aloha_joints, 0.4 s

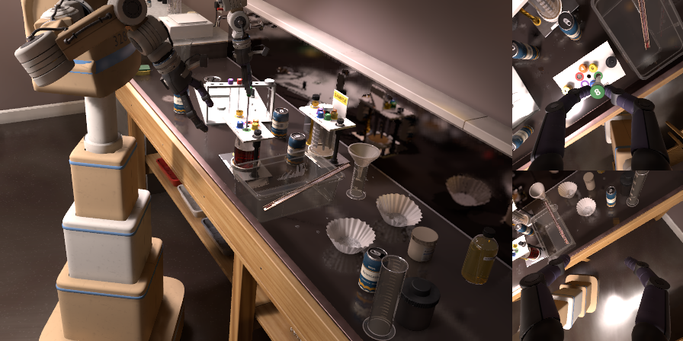R joints 100 80 -69 117 -84 3 -139, 415 -421 486, 54 17 -82, 3 -98 -18, 84, tips 0 -51 146, 0 50 146. L joints 105 13 -114 87 -67 4 -108, 473 152 332, 21 -1 -98, -3 -100 0, 16, tips 0 17 145, 0 -16 146. Torso joints 748. Base. Camera 601 -1649 1059, -4 86 -50, 99 8 7
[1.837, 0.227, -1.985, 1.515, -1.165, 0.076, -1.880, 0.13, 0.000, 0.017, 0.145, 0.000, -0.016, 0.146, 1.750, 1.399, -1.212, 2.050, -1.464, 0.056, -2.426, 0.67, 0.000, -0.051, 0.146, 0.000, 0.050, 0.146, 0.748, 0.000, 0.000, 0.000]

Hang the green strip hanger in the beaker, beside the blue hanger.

[1.746, 0.215, -2.023, 1.477, -1.102, 0.007, -1.900, 0.01, 0.000, 0.002, 0.139, 0.000, 0.009, 0.134, 1.750, 1.399, -1.212, 2.049, -1.464, 0.056, -2.426, 0.67, 0.000, -0.051, 0.146, 0.000, 0.050, 0.146, 0.748, 0.000, 0.000, 0.000]
